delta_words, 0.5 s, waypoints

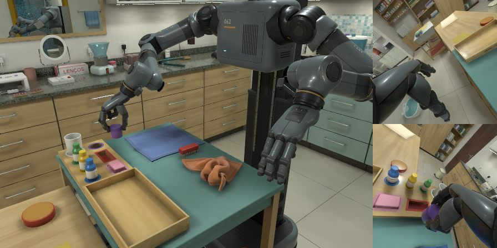R -274 417 967, 0 100 0, -99 0 -14, 37, tips 17 17 124, 26 70 125, 6 71 124, -13 42 57. L 207 340 565, -1 100 1, 71 0 70, 96, tips 17 13 122, 29 -106 123, 6 -107 125, -18 -107 121. Base. Camera 544, -1 39 92, 100 2 0

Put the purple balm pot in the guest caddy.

R left 96 down 18 away 45 cw 13 close 15t502517497i499492498m500491497r500500500 L right 0
